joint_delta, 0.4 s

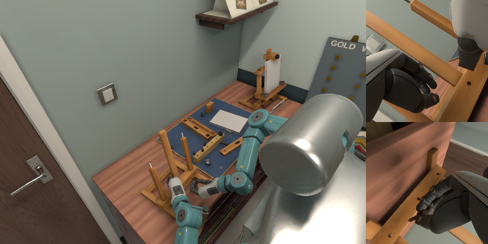R joints 79 24 -116 126 -8 -80 19, 442 -39 881, 85 -28 -44, 20 96 -20, 4, tips 15 37 124, 24 55 125, 6 57 125. L joints 22 27 -47 120 -15 -49 37, 502 58 890, 57 -12 -81, -71 42 -57, 8, tips 15 -36 124, 23 -58 125, 6 -58 125. Torso joints 297. Base. Camera 67 376 1696, 56 -53 -64, -72 -69 -6

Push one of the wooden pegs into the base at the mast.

R518482426473427573424496t502515495i498494498m500491496 L500501500500501500500500t500500500i500500500m500500500
